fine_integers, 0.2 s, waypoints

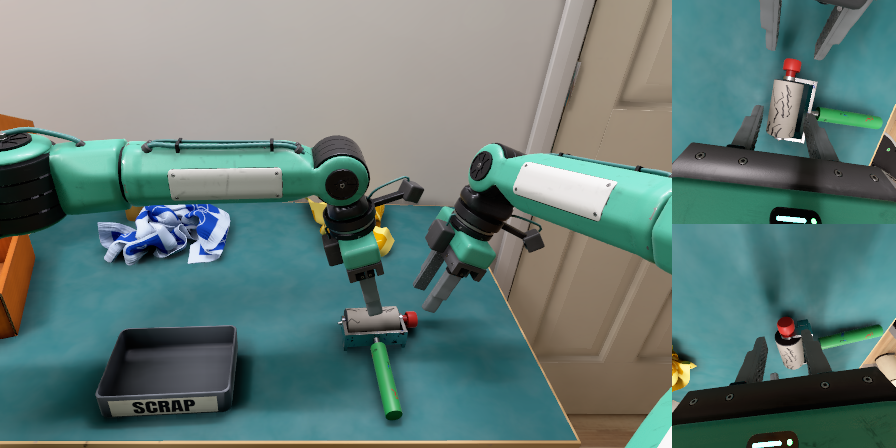R 679 -239 73, -14 35 -93, -93 -37 0, 42. L 646 -159 76, 10 -26 -96, -93 -37 0, 50. Camera 90 -229 524, 84 19 -51, 25 -97 5
67885,-23947,7306,-23898,16269,4644,4194,64597,-15872,7598,24568,-16605,3476,4974

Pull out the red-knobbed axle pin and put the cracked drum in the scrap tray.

67746,-23410,5203,-24068,16122,4689,4194,64808,-15792,5324,24731,-16450,3439,4974
